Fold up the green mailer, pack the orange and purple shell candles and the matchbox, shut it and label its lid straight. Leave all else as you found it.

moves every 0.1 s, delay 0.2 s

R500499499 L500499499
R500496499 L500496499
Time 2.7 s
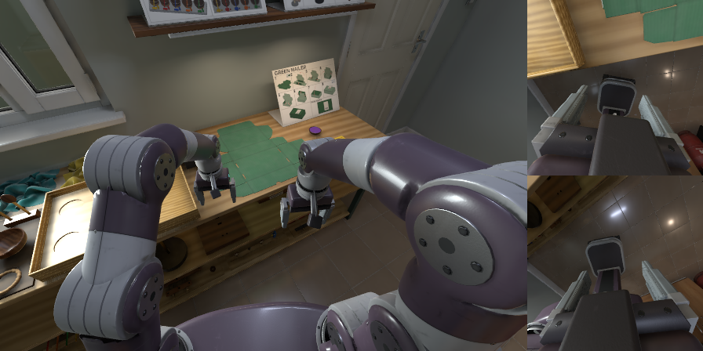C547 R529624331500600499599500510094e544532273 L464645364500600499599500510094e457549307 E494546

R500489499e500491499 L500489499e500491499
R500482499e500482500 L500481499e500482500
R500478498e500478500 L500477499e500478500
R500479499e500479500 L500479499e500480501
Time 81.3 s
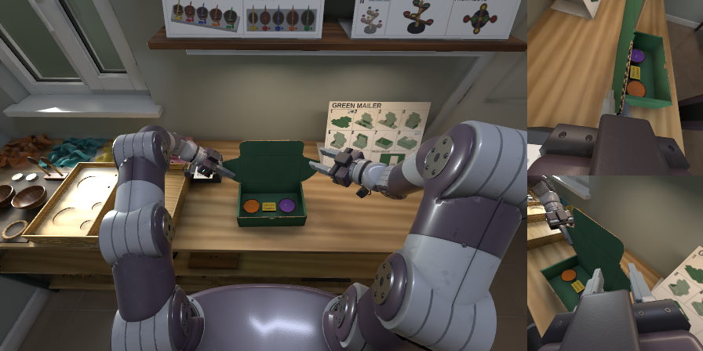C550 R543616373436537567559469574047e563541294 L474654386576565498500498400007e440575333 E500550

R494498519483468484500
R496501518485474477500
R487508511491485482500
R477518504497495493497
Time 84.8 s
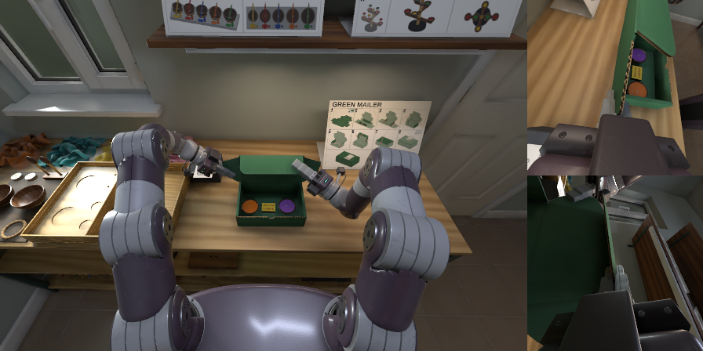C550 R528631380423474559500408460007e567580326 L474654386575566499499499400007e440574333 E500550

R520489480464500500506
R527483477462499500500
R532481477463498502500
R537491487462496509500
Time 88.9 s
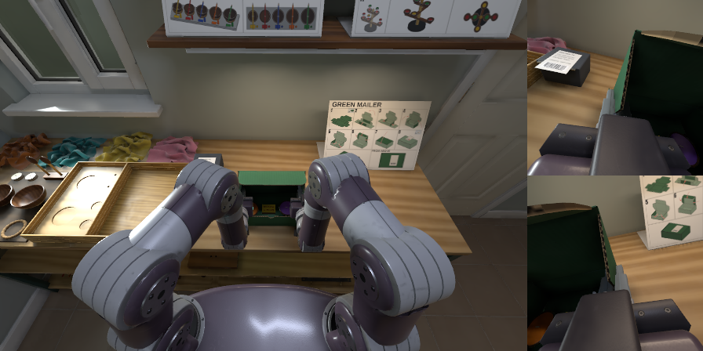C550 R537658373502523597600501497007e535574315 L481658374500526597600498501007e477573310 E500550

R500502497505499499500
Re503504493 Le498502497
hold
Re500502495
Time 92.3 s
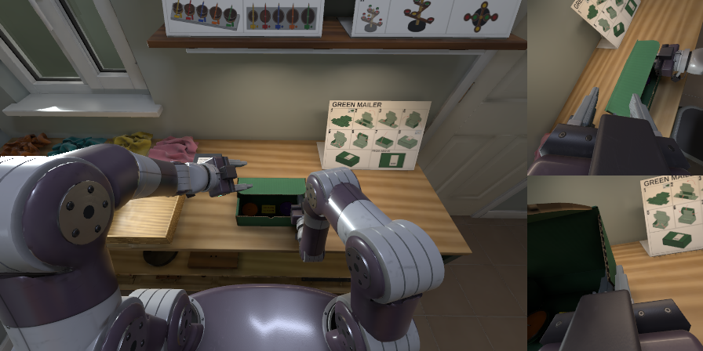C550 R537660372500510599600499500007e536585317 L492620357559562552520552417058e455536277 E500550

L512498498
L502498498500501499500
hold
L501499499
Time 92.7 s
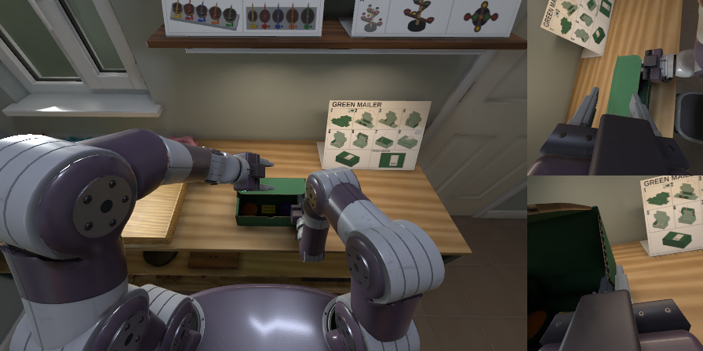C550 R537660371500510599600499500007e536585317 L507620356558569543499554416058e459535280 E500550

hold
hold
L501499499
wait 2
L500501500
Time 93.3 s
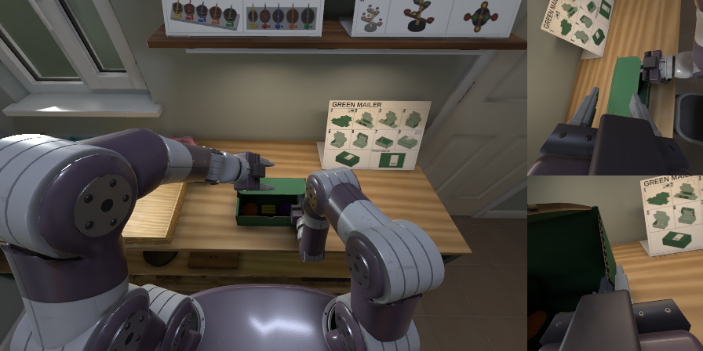C550 R537660372500510599600499500007e536585317 L507620356559569543499553415058e459535281 E500550

L500513505501500501500
L499524511502500501500
L499526514
L499524514
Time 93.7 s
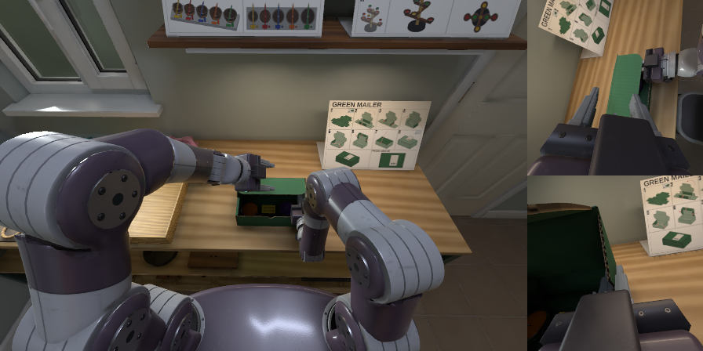C550 R537660372500510599600499500007e536585317 L508624358559569543499554416058e460536283 E500550

L499520513
L500517511501500501496
L500514507
L501512503501500500487
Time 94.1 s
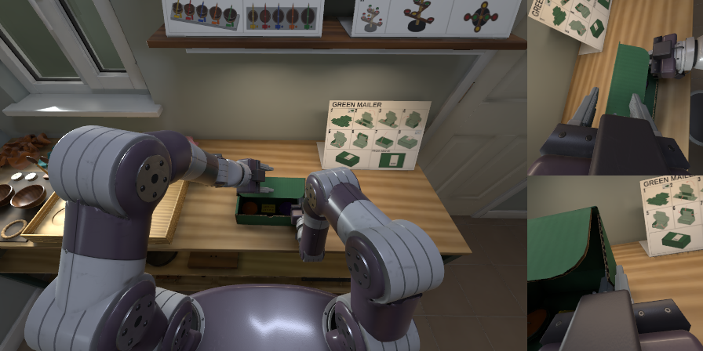C550 R538660372500510599600498500007e536585317 L507633363559568543499554416058e462542293 E500550

L500510499
L500506498500499500500
L500504498
hold
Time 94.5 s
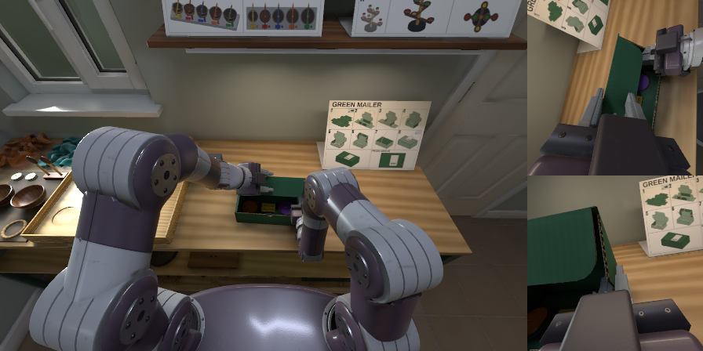C550 R538660372501510599600498499007e536586317 L507639365559568544498555416042e462545297 E500550

L500502498500500500486
hold
hold
L500504497
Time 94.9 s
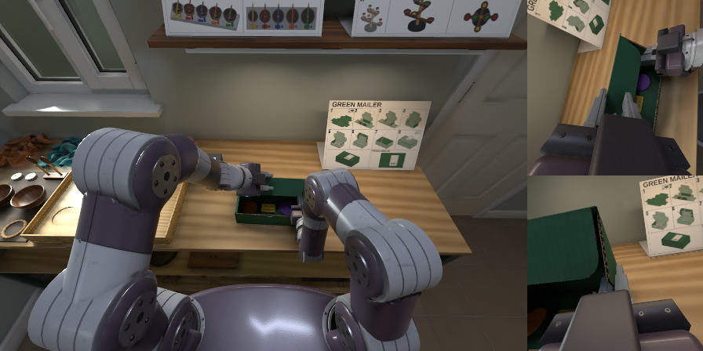C550 R538660371501509600600498499007e536586317 L507639365558568545499556417032e462546297 E500550

hold
L500504497499500501507
hold
hold
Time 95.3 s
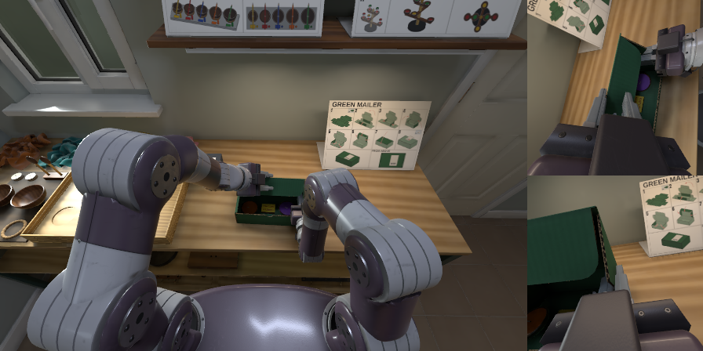C550 R538660371501509600600498499007e536586317 L507639365558568545499556417031e462546297 E500550

L501504497499500500500
hold
hold
R499498499499499501516
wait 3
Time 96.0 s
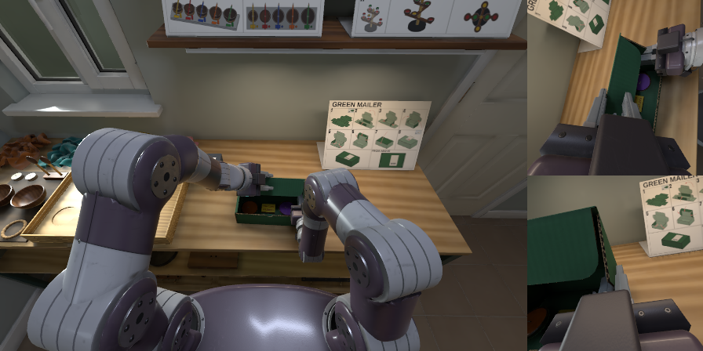C550 R538660371501509600600498500011e536586317 L507639365558568545499556417031e463546297 E500550

R501500491498498500500
R501497476496496500500
R501495466492492500500
R501494463487487499500
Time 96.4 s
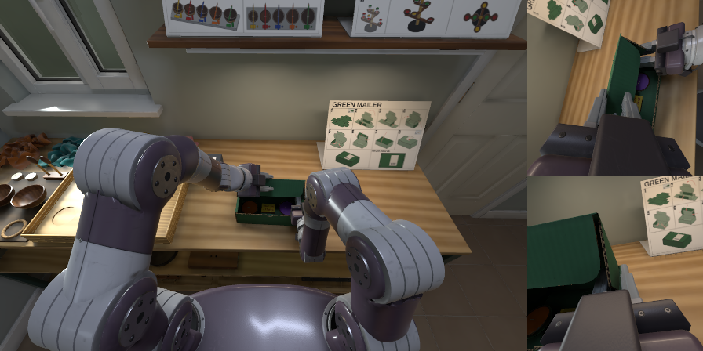C550 R537659371500510599600499501023e537585317 L507639365558568544499555417030e463546297 E500550

R511496472486490509478
R527498487486500526500
R537496497487506536500 L501503497503500500500
R537490502488505540500 L501508491509500499500
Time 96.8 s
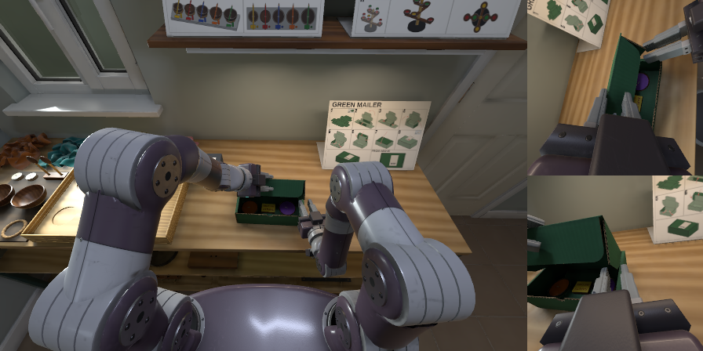C550 R539657356485527595599506515019e548574313 L507640365558568544498555417030e463546298 E500550

R524476507490497538500 L501514486515500499500e501515490
R506456513494485533500 L500518484519500499500e503518497
R486455514493474524500 L499520485520500499500e506521506
R470473511489466514500 L498521487520500499500e510526515
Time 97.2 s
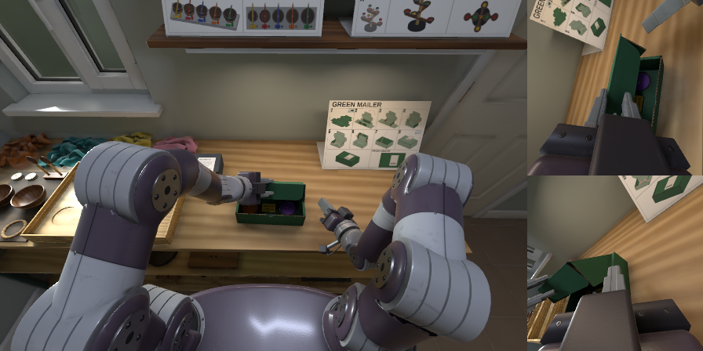C550 R552652357471531590580560505000e571565306 L507643361559561552499565424030e462549294 E500550

R461492508486462504500 L498522489520500500500e512531520
R456505505484460496500 L498521492518499500500e513534521
R455511504485461488500 L498518494515499499500e512534519
R456512503488463481500 L498515494513500499500e509532514
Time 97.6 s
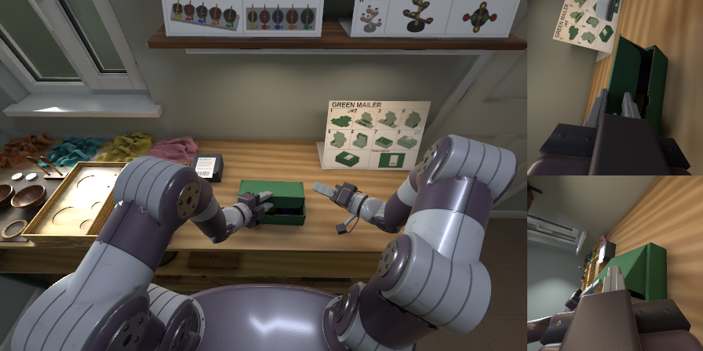C550 R542640362428533561556579524000e573556307 L507652356560542568500585448030e466561300 E500550

R458512503491466475500 L499510495510500499500e506524509
R460513505495470470500 L499504497e501512502
R470514503498478475500 L499501498501500500500e499503499
R486517497500490488500 Le499500500
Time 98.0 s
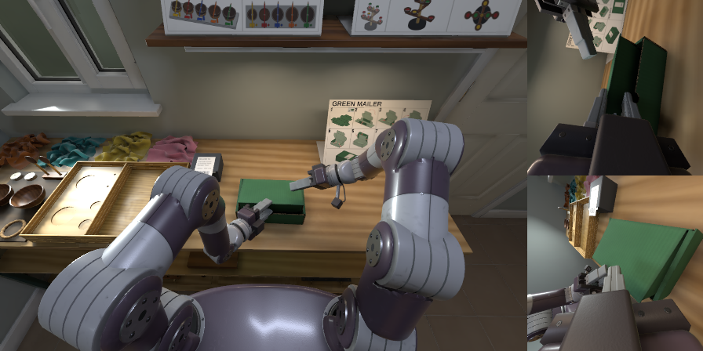C550 R523645363421561507558571540000e560556317 L507657353560528575501594465030e470573305 E500550

R497517493
R500513494500500500500
R500508496
L500499499
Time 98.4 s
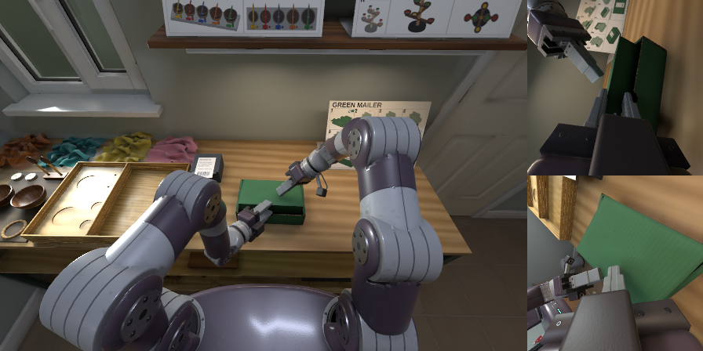C550 R516652364437578491564557551000e551558321 L507659353560527575501594466030e470575305 E500550

hold
hold
L496494489500506498510
R500499499 L491489479500513496506
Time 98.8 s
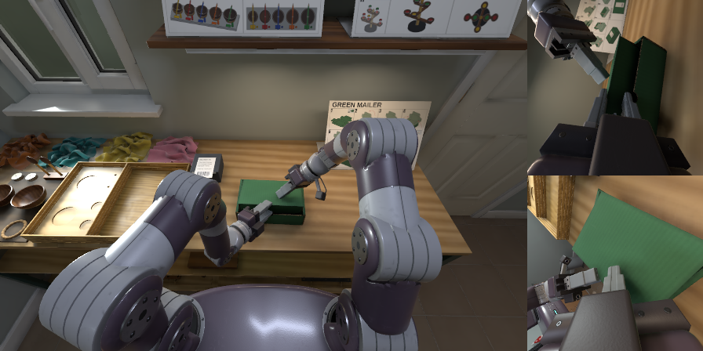C550 R516655363437577491564557551000e551559322 L507659353560527575501594466030e470574305 E500550

L479487477500518494500
R499500499 L467486478500521492500
R499504498 L457482481500520492500
R499508497 L454479486500518494500
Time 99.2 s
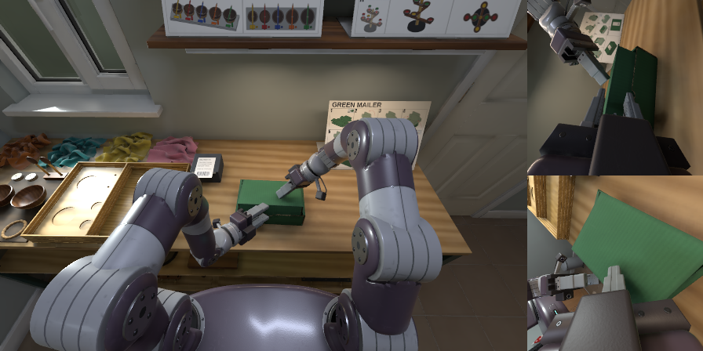C550 R516655363437577491564557551000e550559322 L502655347573524564500594465036e459573306 E500550

R499512496 L471487492500511497500
R499514496 L490495497
R500513497
R501511498
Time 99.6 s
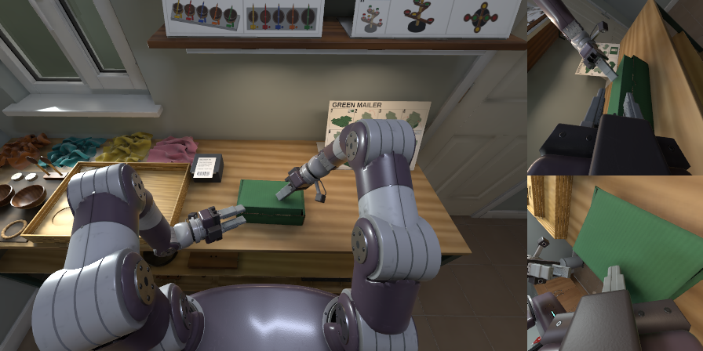C550 R516658362437578491564557551000e551560323 L486648341587517545500594465036e439570305 E500550

R500510499
R500508499500500500500
R500504499
hold
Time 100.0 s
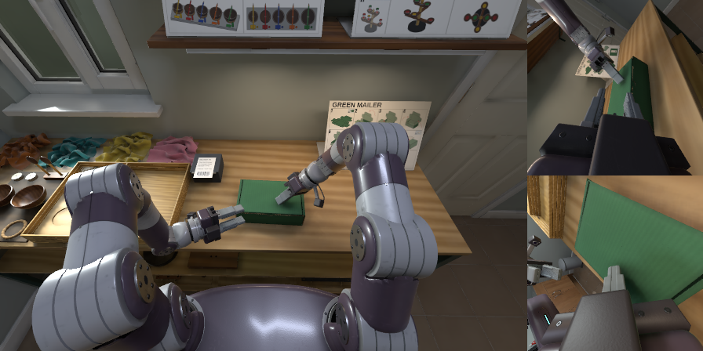C550 R516663361437577491564558551000e551563325 L486648340588517545500594465036e438570305 E500550

hold
R500490499 L490495507491496484504
R503481502500502500500 L479490515481492469500
R513479518500512498500 L473489519477490464500
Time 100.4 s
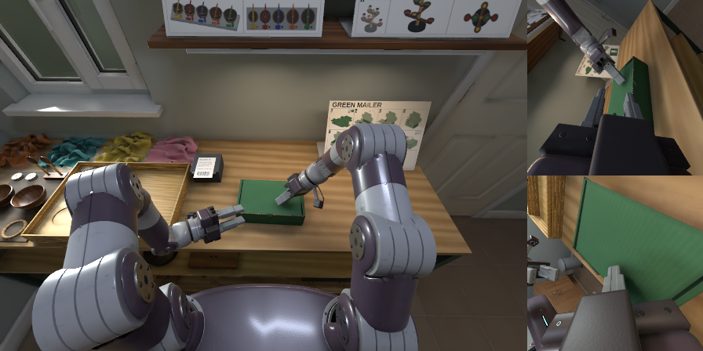C550 R516665361437577491564558551000e551564325 L486648340588517545500594465036e438570305 E500550

R524481533500523497500 L472489519477489463500
R531481540501529496500 L473490518477489463500
R531483538501528496500 L472490519477488463500
R519489523501517498500 L473494520478488463500
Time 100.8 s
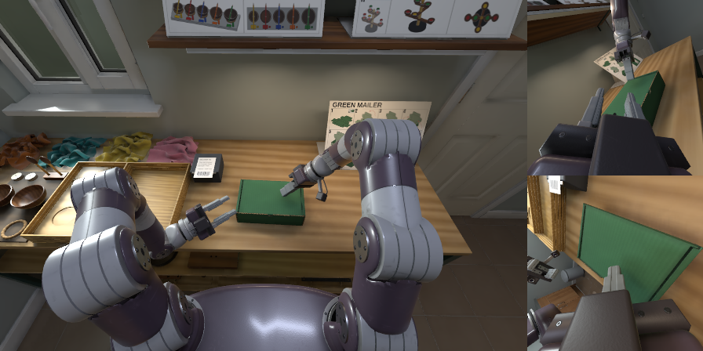C550 R522657369438579503573556539000e554559322 L476644348582490556548566442040e429581312 E500550

L474500521478489462500
L476507523477489462500
L478512523477488463500
Re499500500 L479515523477488464500e520509508
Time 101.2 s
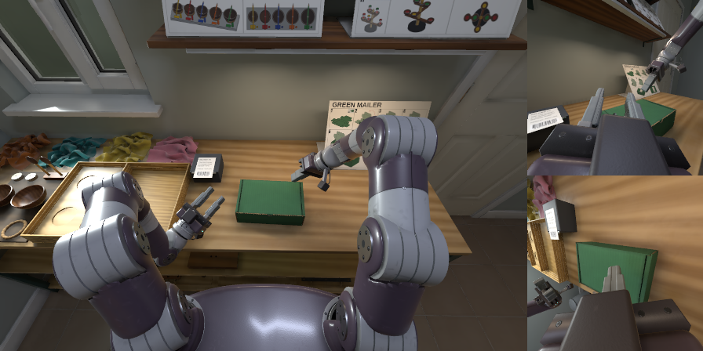C550 R530652379444581519583553518000e556557320 L463641357560472575579507439040e426590317 E500550

R501499499 L480516523477489463500e523502500
Re500501500 L480516522477489463500e525495496
L480517521476488463500e522488497
L479519522476488463500
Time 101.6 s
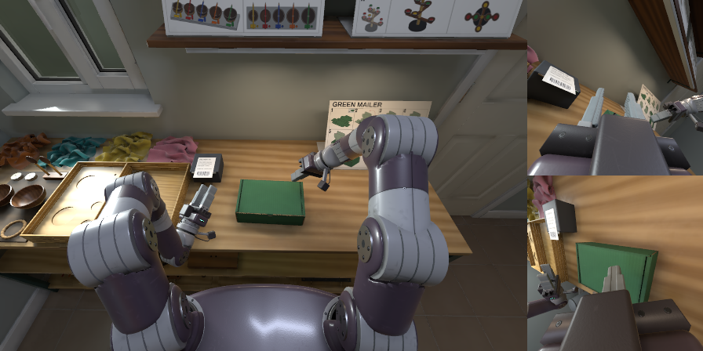C550 R530652379444581519583553518000e556556319 L455647367535475590576452457040e433593320 E500550

L480520521476488463500
L481520520475488463500
L484518518477489466500
L490511510486493479500
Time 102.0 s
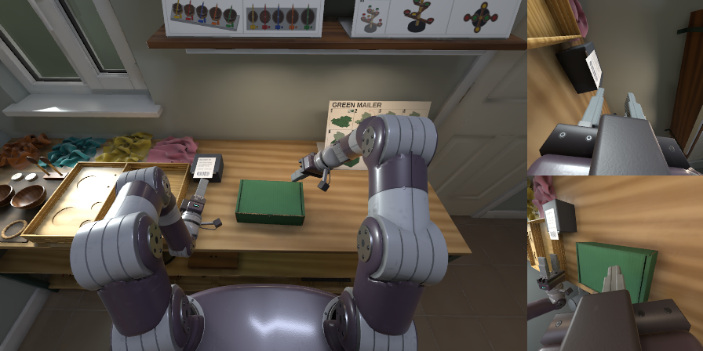C550 R530652380444581519583553519000e556556320 L446656377511496599540409492040e440588321 E500550

hold
L499499500498499499500
hold
L500499499500500500500
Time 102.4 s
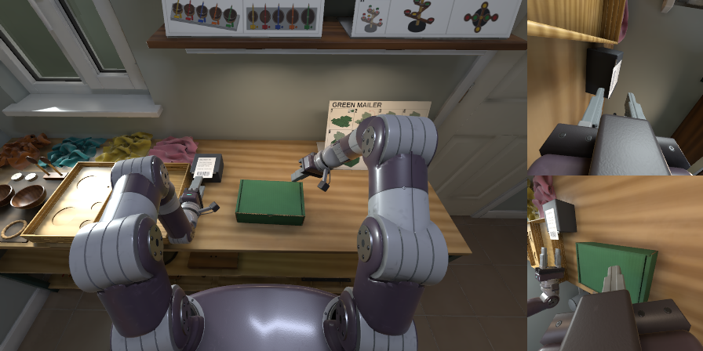C550 R530652379444581519583553519000e556556320 L441662383502520598500402520040e441582322 E500550

hold
L500500501500500500497
L499505512500500500497
L499509523
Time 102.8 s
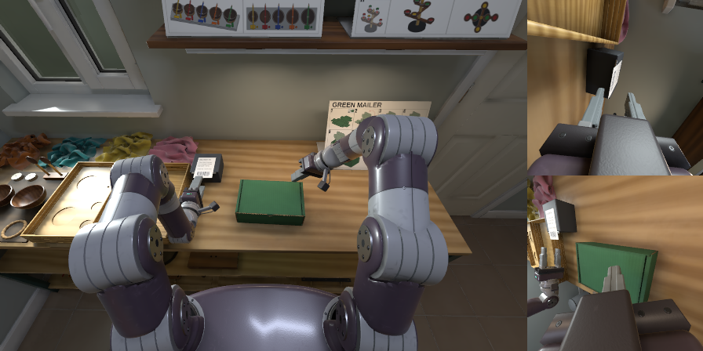C550 R530652379444581519583553519000e556556320 L441662383502521598500402521040e441581322 E500550

L500509525
L500505520500499500487
L500501512
L500500504
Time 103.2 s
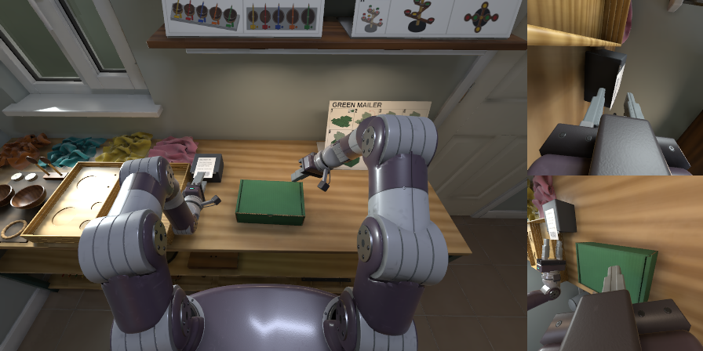C550 R530652379444581519583553519000e556556320 L441665392502520598500402520037e441585325 E500550

hold
hold
L501499499500501500476
hold
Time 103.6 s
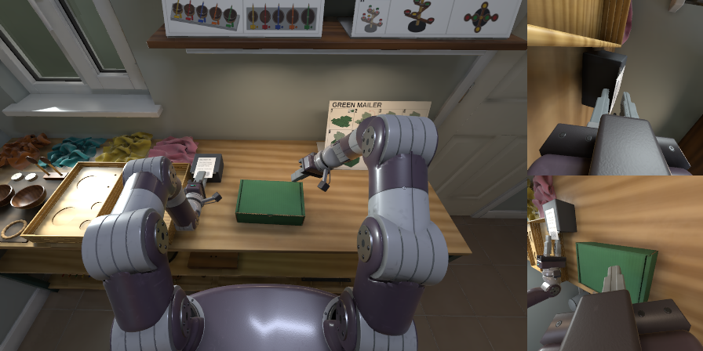C550 R530652379444581519583553519000e556556320 L440666395501520598500402520024e442586326 E500550

L500500499
L500503499499500500500
L500503499
hold
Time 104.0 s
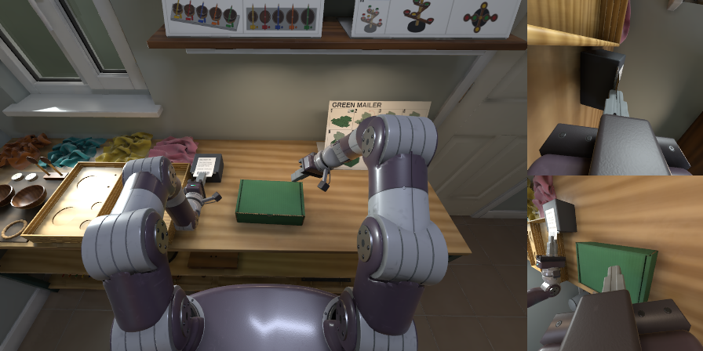C550 R530652380444581519583553519000e556556320 L440665396502519598500402519000e442586327 E500550

hold
L500499493
L500494486
L500484472
L500473464
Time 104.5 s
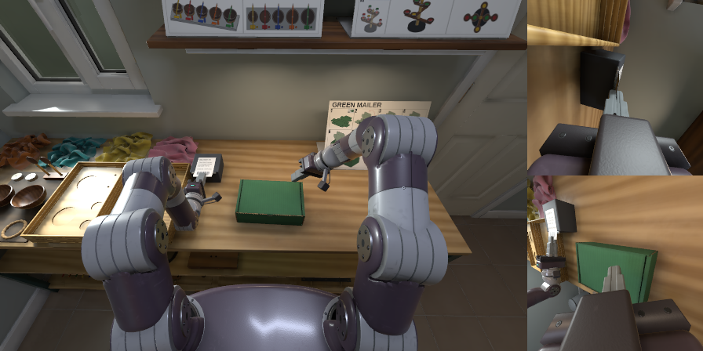C550 R530652379444581519583553518000e556556320 L440665395502519598500402519000e442586326 E500550

L501467458
L504467453499500500500
L514476449499501500500
L526487450
